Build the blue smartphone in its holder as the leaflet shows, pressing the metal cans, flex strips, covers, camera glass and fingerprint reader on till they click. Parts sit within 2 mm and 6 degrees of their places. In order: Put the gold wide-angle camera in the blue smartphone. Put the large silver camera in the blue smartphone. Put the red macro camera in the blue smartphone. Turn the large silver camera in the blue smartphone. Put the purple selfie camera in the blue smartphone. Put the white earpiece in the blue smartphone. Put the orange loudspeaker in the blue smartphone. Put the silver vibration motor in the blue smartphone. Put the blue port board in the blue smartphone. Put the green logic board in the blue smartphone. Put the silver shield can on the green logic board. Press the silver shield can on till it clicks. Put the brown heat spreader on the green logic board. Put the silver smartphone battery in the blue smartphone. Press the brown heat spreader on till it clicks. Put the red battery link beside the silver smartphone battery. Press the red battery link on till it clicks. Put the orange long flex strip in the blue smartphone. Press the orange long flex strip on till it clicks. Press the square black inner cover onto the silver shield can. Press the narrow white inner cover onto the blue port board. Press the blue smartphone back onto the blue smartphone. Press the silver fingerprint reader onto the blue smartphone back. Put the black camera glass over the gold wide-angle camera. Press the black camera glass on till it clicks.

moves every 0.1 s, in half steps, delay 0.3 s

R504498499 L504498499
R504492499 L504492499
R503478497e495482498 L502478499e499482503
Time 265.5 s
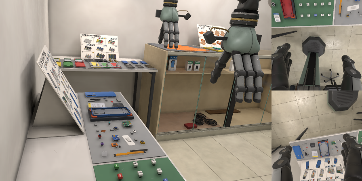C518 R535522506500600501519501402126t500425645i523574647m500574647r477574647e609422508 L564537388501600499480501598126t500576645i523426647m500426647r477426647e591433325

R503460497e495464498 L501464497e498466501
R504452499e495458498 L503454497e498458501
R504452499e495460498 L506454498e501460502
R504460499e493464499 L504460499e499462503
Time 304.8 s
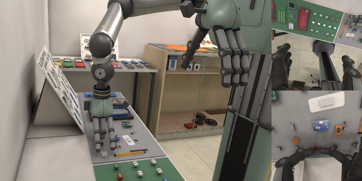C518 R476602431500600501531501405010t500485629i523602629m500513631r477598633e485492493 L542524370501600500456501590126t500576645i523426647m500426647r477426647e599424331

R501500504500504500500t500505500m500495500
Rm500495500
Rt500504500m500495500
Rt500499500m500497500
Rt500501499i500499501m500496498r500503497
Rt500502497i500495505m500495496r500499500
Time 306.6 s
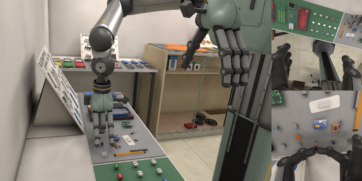C518 R476597431500600501529501404001t500489629i523590639m500508631r477587642e484490494 L542524370501600500456501590126t500576645i523426647m500426647r477426647e599424331

R499480537498500500500i500496502e493482537
R497490563e492482560
R497496585499500502500
R495498600
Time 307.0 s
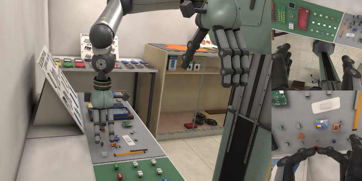C518 R476594433500600500529501404001t500489629i523586641m500508631r477587642e484488496 L542524370501600500456501590126t500576645i523426647m500426647r477426647e599424331

R495498600499500502500
R497500594
R497500585500500502500
R498500573e514488563
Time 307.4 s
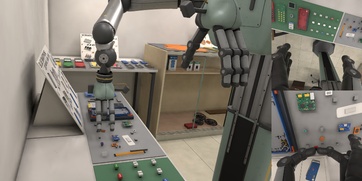C518 R475594452498600499529500404001t500489629i523583642m500508631r477587642e483485513 L542524371501600500456501590126t500576645i523426647m500426647r477426647e599424331

R500504556500500502500
R500508541
R502512522
R502512508
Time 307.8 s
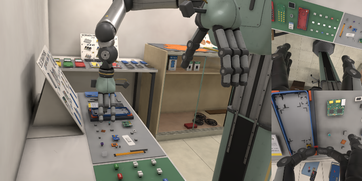C518 R474594469497600499530500404001t500489629i523583642m500508631r477587642e486483530 L542524371501600500456501590126t500576645i523426647m500426647r477426647e599424331

R502508500
hold
hold
hold
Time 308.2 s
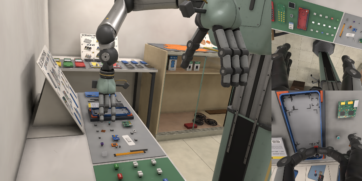C518 R474597474497600499530500404001t500489629i523583642m500508631r477587642e487484534 L542524371501600500456501590126t500576645i523426647m500426647r477426647e599424331

R500502502
R500506502
R502508500
R502506500
hold
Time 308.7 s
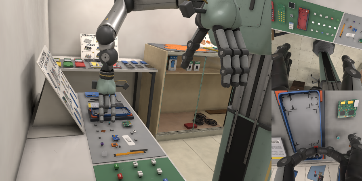C518 R474597473497600499530500404001t500489629i523583642m500508631r477587642e487484534 L542524371501600500456501590126t500576645i523426647m500426647r477426647e599424331

hold
hold
hold
R502498500
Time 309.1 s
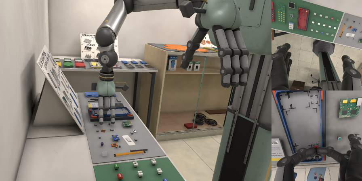C518 R474599473497600499530500404001t500489629i523583642m500508631r477587642e487485534 L542524371501600500456501590126t500576645i523426647m500426647r477426647e599424331

R502500500
R502502500t500503498m500496498r500504498
Rt500501499m500499499r500501499
Rt500499500m500501500r500499500
Rr500499501
Rt500498500m500501500
Rt500498500i500506496m500503500r500505497
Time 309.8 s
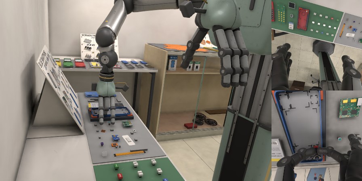C518 R474599473497600499530500404001t500489629i523583642m500508631r477588641e487485533 L542524371501600500456501590126t500576645i523426647m500426647r477426647e599424331

Rt500499500i500512493r500510493
Ri500513492r500508494
Ri500511492r500507494
Ri500508493r500506495
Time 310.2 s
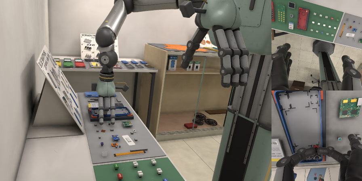C518 R474599473497600499530500404004t500487629i523584642m500509631r477588641e487485533 L542524371501600500456501590126t500576645i523426647m500426647r477426647e599424331

Ri500506495r500507494
Ri500505496r500506495
hold
hold
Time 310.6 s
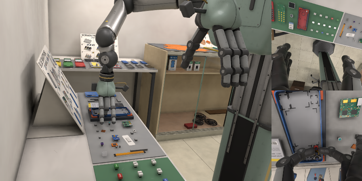C518 R474599473497600499530500404006t500487629i523598633m500511631r477597634e487485533 L542524371501600500456501590126t500576645i523426647m500426647r477426647e599424331

R502492500
R502488500
R502488500
R502490501
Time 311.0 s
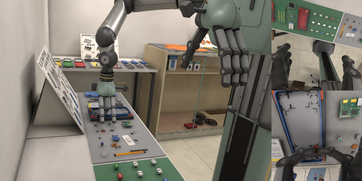C518 R474599473497600499530500404007t500487629i523603629m500511631r477602629e487485533 L542524371501600500456501590126t500576645i523426647m500426647r477426647e599424331

hold
R502496500
hold
hold
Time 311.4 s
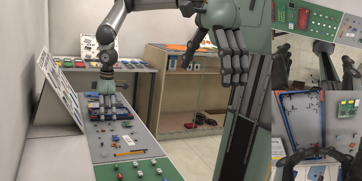C518 R474597473497600499530500404007t500487629i523603629m500511631r477602629e487485534 L542524371501600500456501590126t500576645i523426647m500426647r477426647e599424331

R495490497t500499500m500502500
R486480495498498499500t500496500m500504500
R473484492497494495500
R467494492496492493500
R473502490497494495500
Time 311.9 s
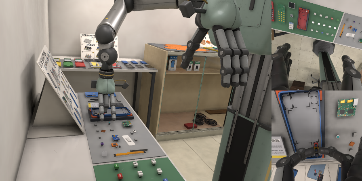C518 R473596473497600499530500405008t500487629i523603629m500512631r477602629e487484534 L542524371501600500456501590126t500576645i523426647m500426647r477426647e599424331

R482506494497496497500
R496504499500498498500
hold
hold
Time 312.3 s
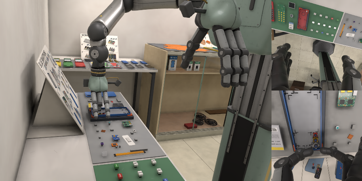C518 R467595471501600496534496406014t500483629i523603629m500515631r477602629e487483533 L542524371501600500456501590126t500576645i523426647m500426647r477426647e599424331

R502498500
hold
R502506500
R502512500500502500500
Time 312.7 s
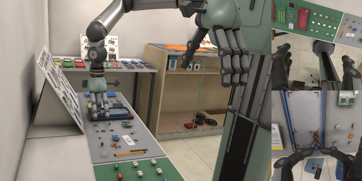C518 R467595471502600496535496406014t500483629i523603629m500515631r477602629e486484532 L542524371501600500456501590126t500576645i523426647m500426647r477426647e599424331

R502514501
R500512500
R502508501
R502506501e498498492
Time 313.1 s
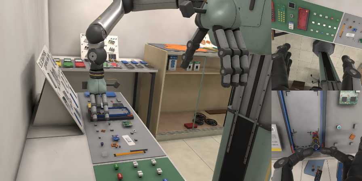C518 R466597471502600496534496406014t500483629i523603629m500515631r477602629e486485531 L542524371501600500456501590126t500576645i523426647m500426647r477426647e599424331

hold
hold
hold
hold
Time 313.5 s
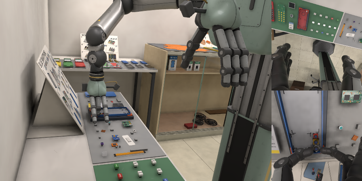C518 R466599471502600496534496406014t500483629i523603629m500515631r477602629e486485531 L542524371501600500456501590126t500576645i523426647m500426647r477426647e599424331

Rt500505500m500496500
Rt500506500m500495500
hold
Rt500504500m500495500
Rt500499500m500498500
Rt500500499i500499501m500497498r500499501
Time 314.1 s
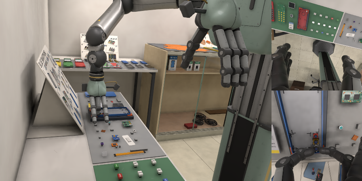C518 R466599471502600496534496406007t500487629i523603629m500512631r477602629e486485530 L542524371501600500456501590126t500576645i523426647m500426647r477426647e599424331

Rt500502497i500494505m500495496r500494505
Rm500495497
R502496500t500504498i500494505r500494505
R502488500i500494505r500494505
R502482500i500494505r500493505
